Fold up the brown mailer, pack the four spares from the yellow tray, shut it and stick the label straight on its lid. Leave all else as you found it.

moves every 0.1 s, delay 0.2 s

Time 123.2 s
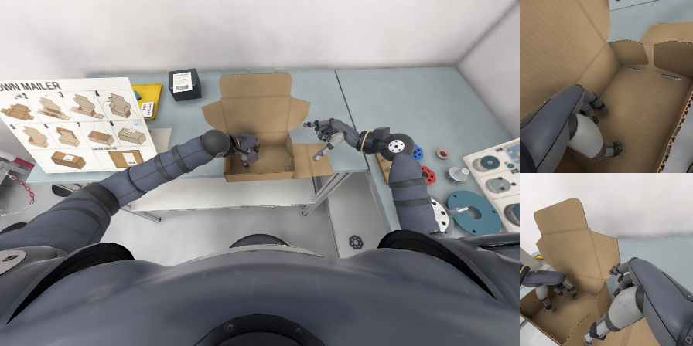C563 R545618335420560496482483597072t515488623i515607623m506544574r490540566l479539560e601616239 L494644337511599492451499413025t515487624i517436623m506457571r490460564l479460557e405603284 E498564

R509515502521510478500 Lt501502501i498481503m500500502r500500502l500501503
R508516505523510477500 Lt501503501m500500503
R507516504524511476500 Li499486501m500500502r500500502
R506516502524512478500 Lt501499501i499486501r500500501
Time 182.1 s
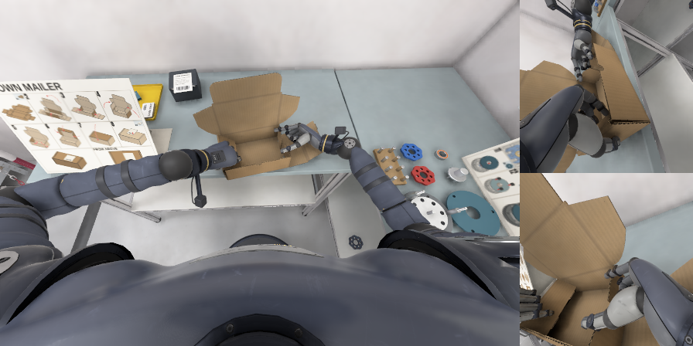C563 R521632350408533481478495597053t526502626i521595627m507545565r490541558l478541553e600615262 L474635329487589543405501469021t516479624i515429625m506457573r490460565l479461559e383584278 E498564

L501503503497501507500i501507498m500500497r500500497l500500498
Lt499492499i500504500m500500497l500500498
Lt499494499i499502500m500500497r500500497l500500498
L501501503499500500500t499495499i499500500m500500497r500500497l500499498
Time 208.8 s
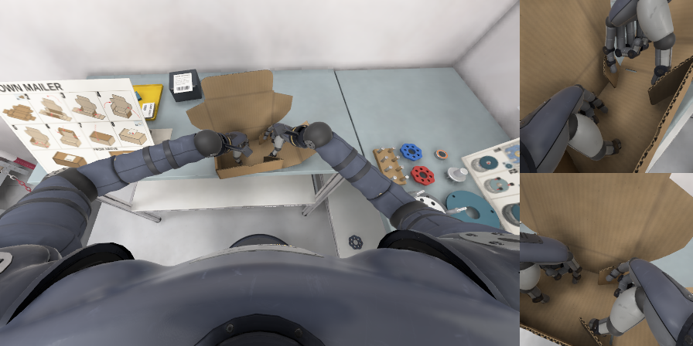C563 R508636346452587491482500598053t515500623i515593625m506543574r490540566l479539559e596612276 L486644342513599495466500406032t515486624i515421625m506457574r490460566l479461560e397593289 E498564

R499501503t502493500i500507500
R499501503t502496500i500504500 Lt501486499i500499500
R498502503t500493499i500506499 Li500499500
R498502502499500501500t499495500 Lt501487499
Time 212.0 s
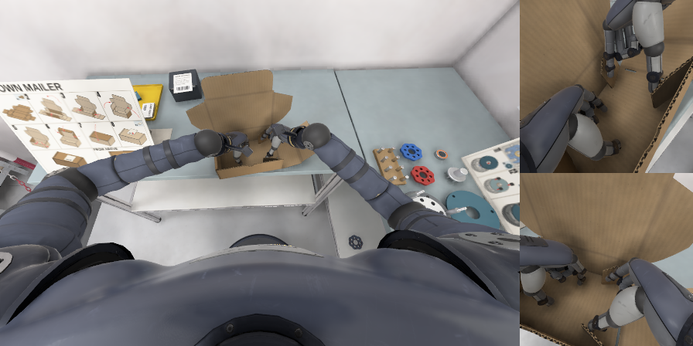C563 R507636346451587491482500598048t515504627i515590628m506545563r490543557l479542551e595613276 L486645342513599495466500406033t515486624i515419625m506457574r490460566l479461560e397593289 E498564

Rt500495499i500504499 Lt501494501
Rt500494499i500507499m500500501r500500501
Rt500498499i500504499l500500501
Rt500499500i500504499 Lt501494500i501499500
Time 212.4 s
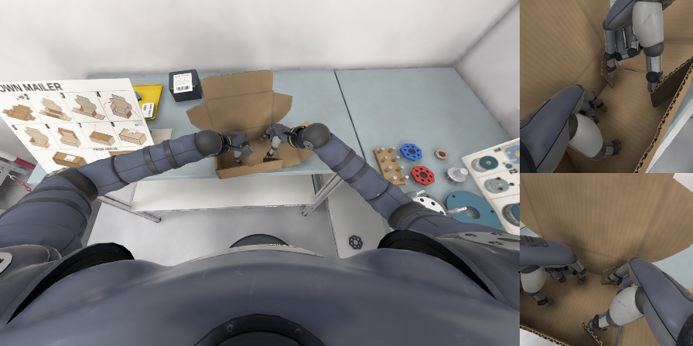C563 R507636346451587491482500598051t515501626i515590628m506545564r490543557l479542551e595613276 L486644342513599495466499406036t515487625i514416625m506457574r490460566l479461560e397593289 E498564

Rt500498500i500504499 Li501500500
Rt500496500i500507499m500499501r500499501l500499501 Li501501501
Rm500499502r500499502l501499502
Rt501500500i500503499 Li500502500
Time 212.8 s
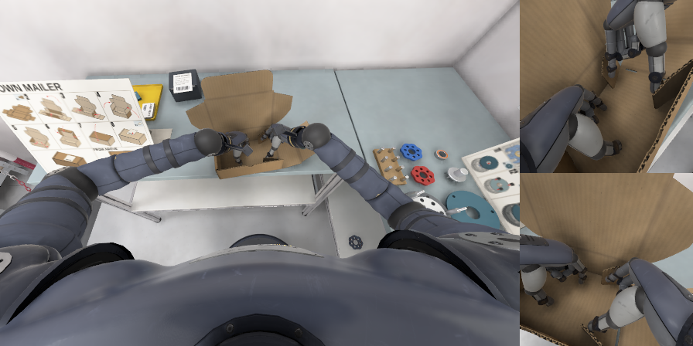C563 R507636346451587491482500598052t515500626i515590628m506545564r490543558l478541552e595613276 L486644342513599495467499406036t516488625i515416625m506457574r490460566l479461560e398592289 E498564

Rt501506501i500495501r499500500l501500500 Li500502500
Rt501508501i500492501m500500499r500501498l500501499 Li500503500
Rt500503500i500498500m500501498l500501498 Lt500493500
Rt500497499i500503499r500501498 Li501504500
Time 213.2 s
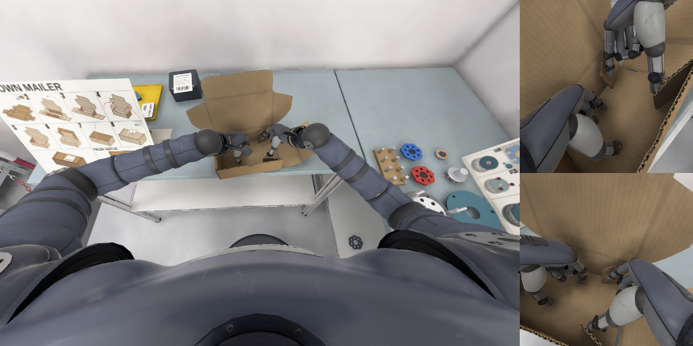C563 R507636346451587491482500598045t515506627i515587628m506544566r490542558l479541553e595613276 L486644343513599495467500406036t515488625i515417626m506457574r490460566l479461560e397592289 E498564

Rt500493499i500508499 Lt500492500
Rt500492499i500508499m500500501r500499500l500500501
Rt500493499i500506499m500499502r500499502l500499502 Li501505500
Rt500495499i500504499m500499503r500499503l500499503
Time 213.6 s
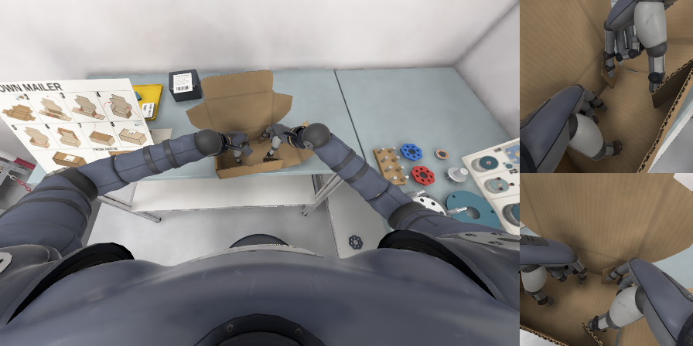C563 R507636346451587491482500598055t515500626i515595627m506545565r490542557l478541552e595613276 L486644343513599495467500406036t515488625i515417626m506457574r490460566l479461560e397592289 E498564

Rt500500499i500499500m500499503r500499503
Rt500505501i500496501m500500501r500500501l501500500 Lt500491499i500505499
Rm500501498r500501498l501501498
Rt500501500i500502499m500500497r500501497 Li500505499
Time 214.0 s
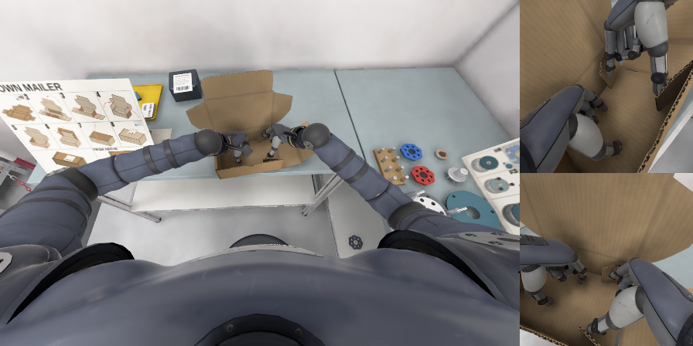C563 R507636346451587491482500598053t515500626i515592627m506544568r490541560l478540555e595613276 L486644343514599495467500406035t515488625i515419626m506457574r490460566l479461560e397593289 E498564

Rt500498499m500500498 Lt500491500
Rt500499500i500501500
Rt500499500i500503499 Li500502500
R499502502t500496500i500507499m500500503r500499502l500499502
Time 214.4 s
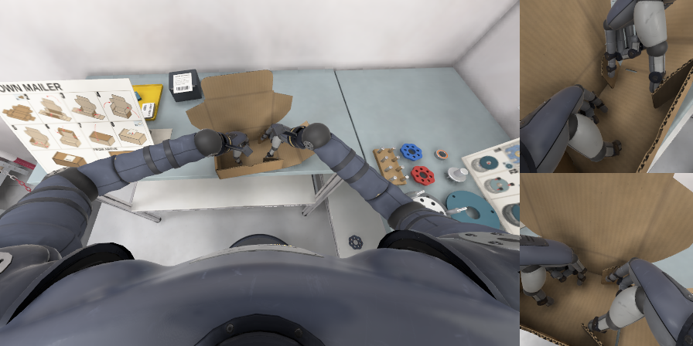C563 R507636346451587491482500598050t515502626i515589628m506544565r490542558l479541552e595613276 L486645342513599495467500406034t515488624i515421625m506457574r490460566l479461560e397593289 E498564

R497502501t500489498i500513497m500500506r500499505l500498503
R495501501t500487497i500516496m500500506r500499504l500498506 Lt500491500i500501501
R495501501t500488497i500514496m500500506r500497504 Li500500501
R497501502t501491497i500509497r500498503l500500504
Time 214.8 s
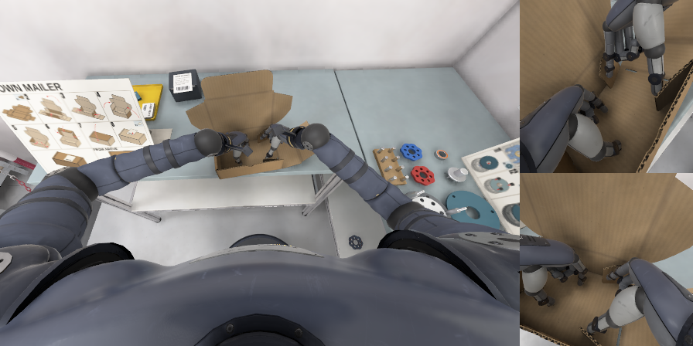C563 R505636346451587491482500598066t515492624i515602625m506544571r490541562l479539557e594613276 L486645342513599495466500406033t515488624i515421625m506457574r490460566l479461560e397592289 E498564

Rt501493498i500506498r500499503 Li500499501
Ri501505498m500500501
R499502503t501495498 Li500498500
Ri501506498r500501501 Lt500491500
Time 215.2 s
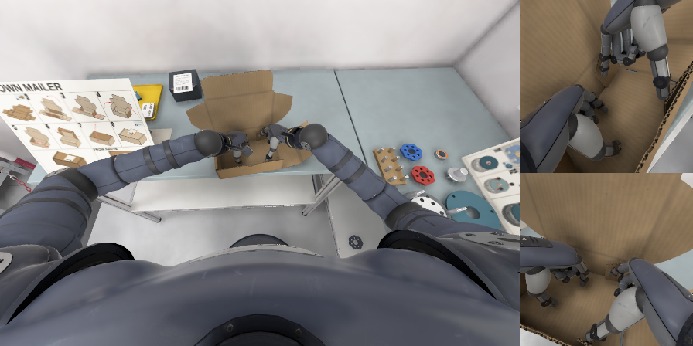C563 R505636346451587491482500598071t515488623i515604624m506544574r490539565l478539560e594613276 L486644342514599496467500406033t515487624i515422626m506457574r490460566l479461560e397593289 E498564

R499501502
Lt500491501i500497500
Rt500495498
hold
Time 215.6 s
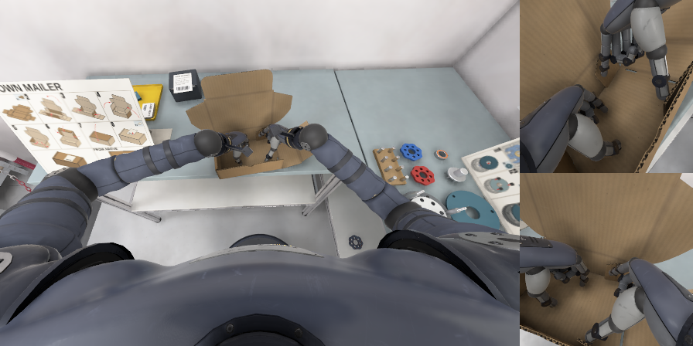C563 R505636345451587491482500598071t514489623i515605624m506544574r490540566l478539560e593614276 L486644342514599495467500406033t515487625i515420625m506457574r490460566l479461560e397593289 E498564

Rt500494498i501506498
Rt501494498
Rt503494498i501507498
Rt504494498 Lt500492499
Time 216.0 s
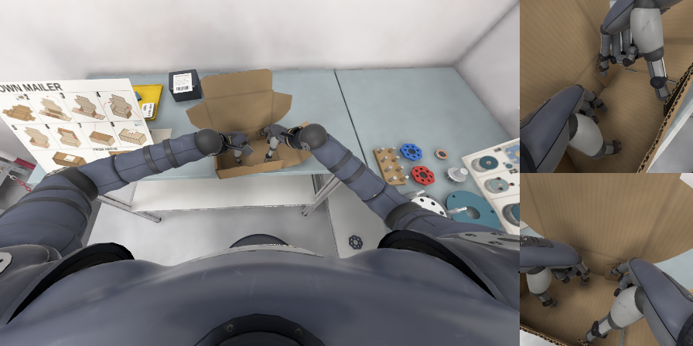C563 R505636345451587491482500598071t514488623i515605624m506544574r490540566l478539560e593614276 L486644342513599494466499406034t515487625i515419625m506457574r490460566l479461560e397592289 E498564

hold
Li499500500
Rt502504500i501500500
R500501503t500514501i500489501
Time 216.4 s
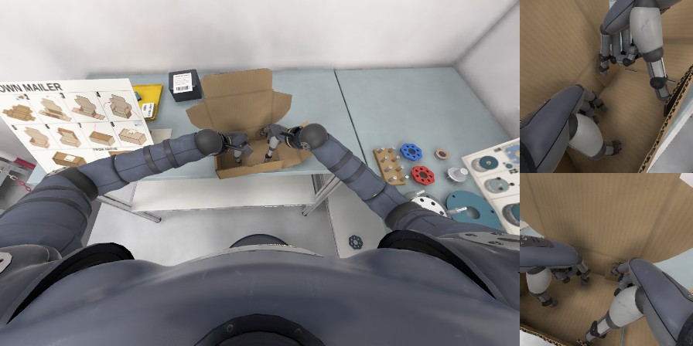C563 R505636345451587490482500598071t515488623i515605624m506544574r490540566l478539560e593613276 L486644342513599495466499406034t515487624i515419625m506457574r490460566l479461560e397593289 E498564

R501501503t499515501
R504502503i500488501 Li500501500
R505502503i500488500 Lt501492500
R506502503t500505499i500487500
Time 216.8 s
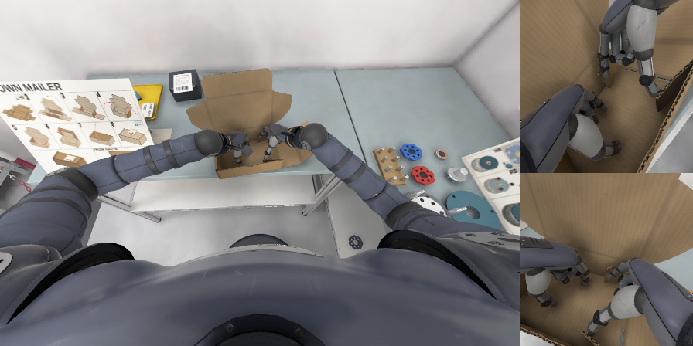C563 R506636346451587491482500598048t515505627i515592625m506544574r490540566l478539560e594613276 L486644342514599495466500406034t514487624i515418625m506457574r490460566l479461560e397593289 E498564

R506501504t501501498i500489500
R505501504t500508499i500488500
R505501504t500509500i500489500 Lt502492500
R507501504t500510500i500495500 Li501501501
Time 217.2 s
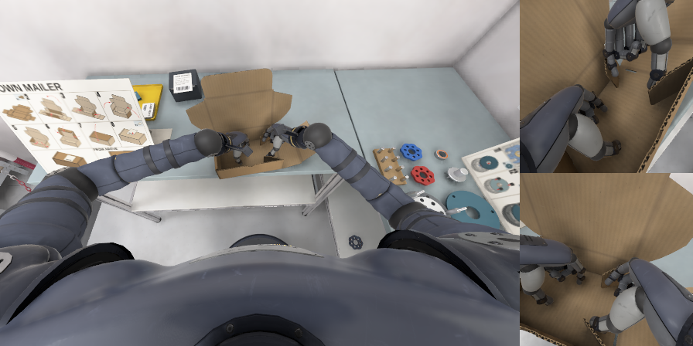C563 R508636346451587491482500598037t515509625i515578625m506544574r490540566l478539560e596612275 L486644342513599495466500406034t515487624i515419625m506457574r490460566l479461560e397593289 E498564

R508501504t500510500i500496500e509495501
R510501504t500504499i500493499
R513500505t502519495i503476493m500500498r500500498l501500498 Li500501500
R515499505t502527492i504470489m500500497r500500497
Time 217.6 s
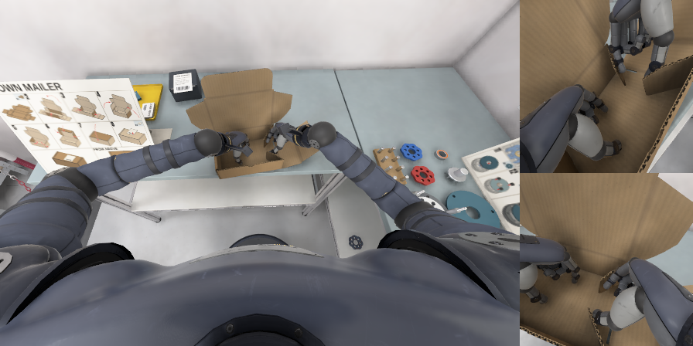C563 R513635347451587491482500598020t515521624i515568625m506544574r490540566l478539560e599610275 L486644342514599495466500406034t515487624i516419626m506457574r490460566l479461560e397593289 E498564

R516498505t501518496i502485495m500500497l501500497
R518493506t499490504i498519506m500500502r500500502l500500501
R519488506500500501500t499486504m500500502r500500502 Li500501499
R512492505m500500502
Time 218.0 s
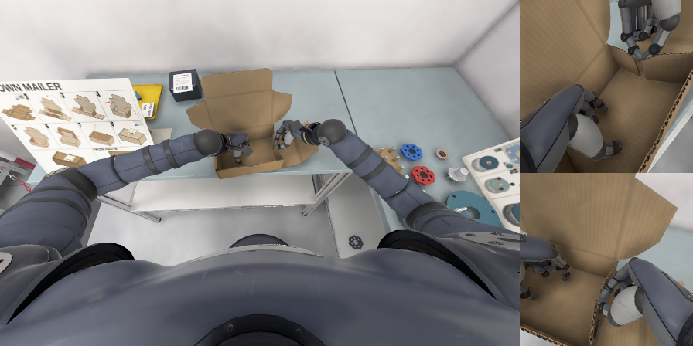C563 R519633348451587491482500598000t516536621i517552621m506544572r491540564l479540557e605607274 L486644342514599495466500406034t515487624i515419626m506457574r490460566l479461560e397592289 E498564

Ri499506501m500500501 Li499501499
hold
L500501502500500500500
Lt501492500i500500501
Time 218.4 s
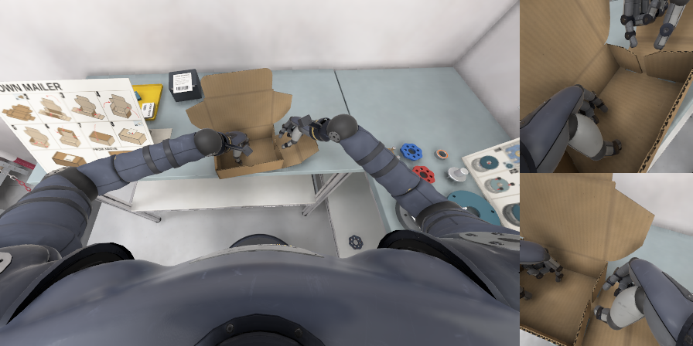C563 R522630349450586491482500598018t515524624i515570626m506544574r491540565l479540559e607605274 L486644342513599494466499406034t515487624i515420625m506457574r490460566l479461560e397592289 E498564

L500502502t499500500
Lt499505500
Lt498507500i500498500
Lt499507500i500498500
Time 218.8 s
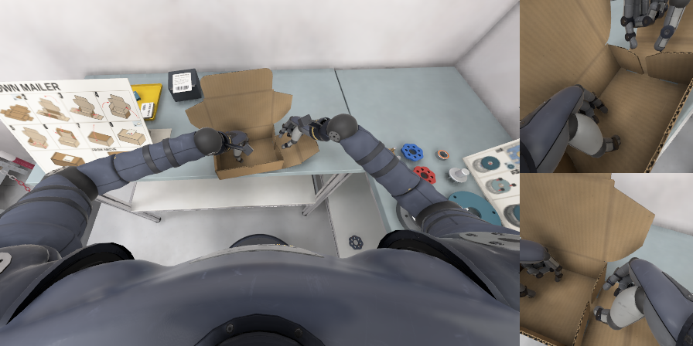C564 R522630348450586491482500598018t515523624i515570626m506544574r491540565l479540559e607605273 L486644342513599495466500406029t516483624i515420626m506457574r490460566l479461560e398592288 E498564

R504496500501499500500 L500505500t499506500
R514483499503496501500 L499511497500500500500t499506500
R522476498507491502500 L498516495
R523479497513483500500 L498517495500499501500i501498500
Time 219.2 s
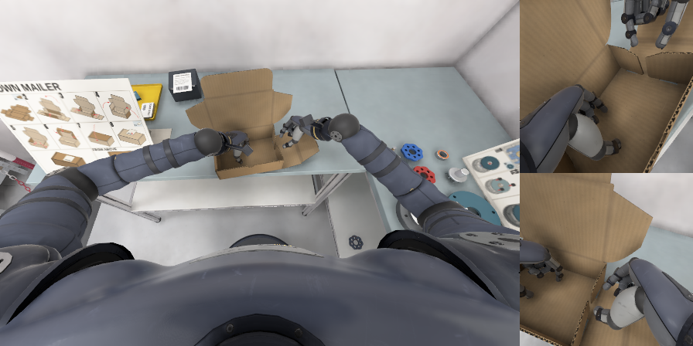C564 R525627348450586491479498598018t515523624i515570626m506544574r491540565l479540559e610603273 L487644342514599495466500406032t515486624i515420625m506457574r490460566l479461560e398593288 E498564

R521485496519476498500 Lt500506501
R520488496522473497500 Lt500507501i501500500
R520489496522474497500 Lt501508501
R520489495522477499500
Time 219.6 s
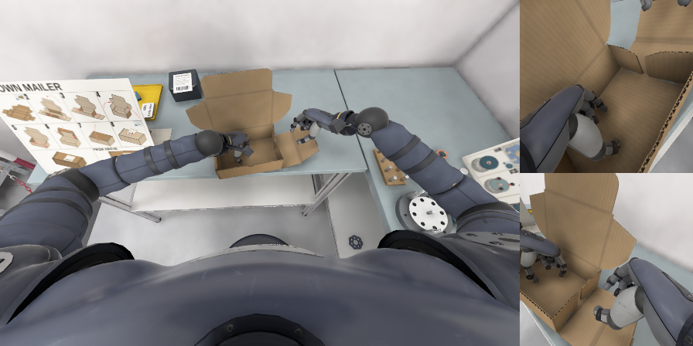C563 R536619346455589501444471578018t515523624i515570626m506544574r491540565l479540559e623590269 L486644343513599496467500406032t514485623i515418625m506457574r490460566l479461560e398593288 E498564

R519493493520485502500 Lt501509501i501500500
R518500490516502508500
R516506487512515513500 Lt501510502i501500501
R514508486509521515500e506499453 Li500500501
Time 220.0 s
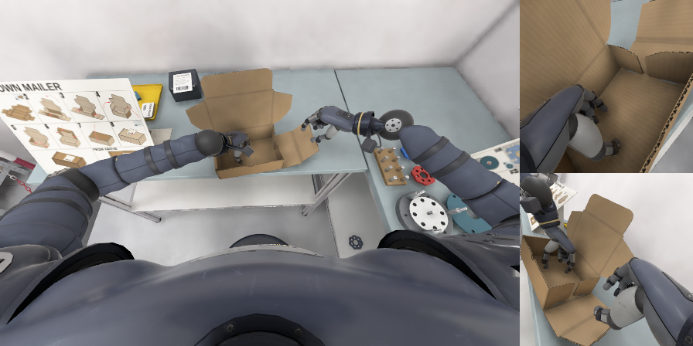C563 R543616343450585517437451560018t515523624i515570626m506544574r491540565l479540559e630584258 L486644343513599496467500406032t515485623i515419625m506457574r490460566l479461560e398593288 E498564

R512509487506524516500e493516449
R511510488505524516500e473540439 Lt501511501
R510510488506523515500e452554432
R510510489506522514500e432555432 Lt501511501
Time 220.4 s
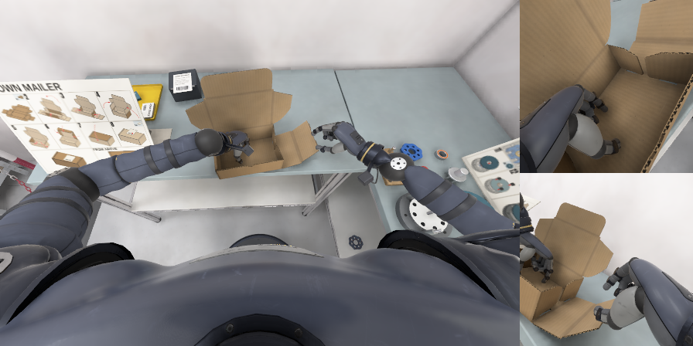C563 R549618338443569545473433569018t515523624i515570626m506544574r491540565l479540559e626591235 L486644343513599495467500406032t514485625i515420626m506457574r490460566l479461560e398593289 E498564

R509510489505521514500e415550438 Lt502512500
R509510490505521514500e404540448 Li500500499
R506516493505519512500e405529465
R500525499503514509500e414520485 Lt502513500
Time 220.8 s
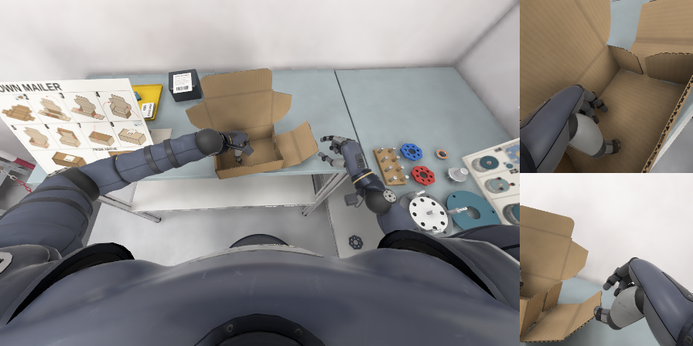C563 R554621333448552568512425565018t515523624i515570626m506544574r491540565l479540559e591612208 L486644343513599495467500406032t514485625i515419626m506457574r490460566l479461560e398593289 E498564

R495530504502508505500e433514501 Lt502513500
R492531507501503502500e457510509 Lt502514500
R493524506
R497512504 Lt502514500
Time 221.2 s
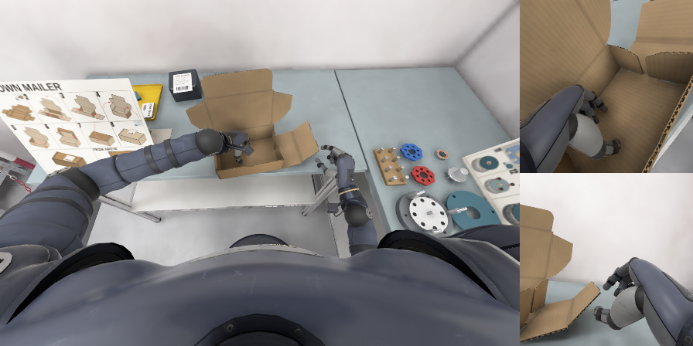C563 R553633334454544577527425560018t515523624i515570626m506544574r491540565l479540559e561619206 L487644343513599495467500406032t515486624i515420625m506457574r490460566l479461560e398593289 E498564

R499504502
Li500499501
hold
R500501501
